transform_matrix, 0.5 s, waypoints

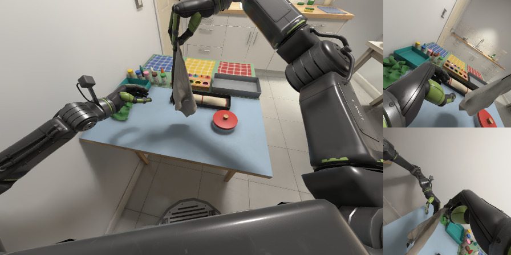R 533 -28 358, -11 42 -90, -4 91 42, 0, tips 14 53 121, 23 54 126, 4 45 124, -13 47 121, -27 49 109. L 525 109 194, 25 -89 -39, -96 -26 -1, 38, tips 15 -20 125, 21 -74 126, 4 -73 126, -13 -74 121, -28 -76 109. Base. Camera 97 -10 516, 60 -9 -79, -14 -99 0
right matrix: -0.994 -0.037 -0.107 0.533 -0.079 0.906 0.416 -0.028 0.081 0.421 -0.903 0.358; gripper: 0.000; thumb: 0.014 0.053 0.121; index: 0.023 0.054 0.126; middle: 0.004 0.045 0.124; ring: -0.013 0.047 0.121; little: -0.027 0.049 0.109
left matrix: 0.089 -0.965 0.247 0.525 -0.376 -0.262 -0.889 0.109 0.922 -0.014 -0.386 0.194; gripper: 0.038; thumb: 0.015 -0.020 0.125; index: 0.021 -0.074 0.126; middle: 0.004 -0.073 0.126; ring: -0.013 -0.074 0.121; little: -0.028 -0.076 0.109
base: 0.000 0.000 0.000

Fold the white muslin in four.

right matrix: -0.994 -0.036 -0.105 0.534 -0.077 0.906 0.416 -0.028 0.081 0.422 -0.903 0.358; thumb: 0.020 0.083 0.101; index: 0.019 0.028 0.114; middle: 0.005 0.036 0.119
left matrix: 0.132 -0.898 0.419 0.512 -0.299 -0.440 -0.847 0.091 0.945 -0.013 -0.327 0.196; gripper: 0.039; middle: 0.004 -0.074 0.125; little: -0.028 -0.075 0.109
